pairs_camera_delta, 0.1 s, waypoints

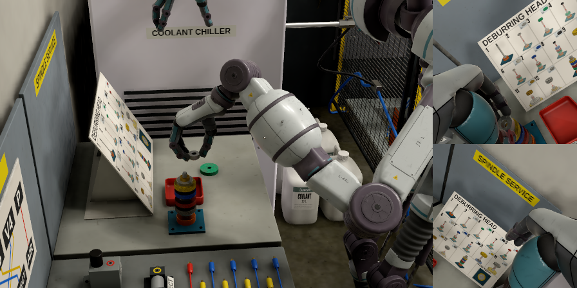R -92 -350 1735, 0 86 51, -97 12 -21, 119, tips 21 -14 152, 30 130 154, 6 130 155. L -59 19 1582, -1 86 50, 100 -3 7, 24, tips 22 -35 153, 30 -80 154, 5 -78 154. Camera 1033, 0 -86 -51

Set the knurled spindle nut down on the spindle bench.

R: position x=+0 y=+0 z=-1 rotation rx=+0.0 ry=+0.1 rz=+0.0 | L: position x=+35 y=+17 z=+58 rotation rx=+0.1 ry=+8.0 rz=+4.3 grip=-14 thumb thumb_x=+1 thumb_y=-10 thumb_z=-2 index index_x=+0 index_y=+8 index_z=-2 middle middle_x=+1 middle_y=+3 middle_z=-1
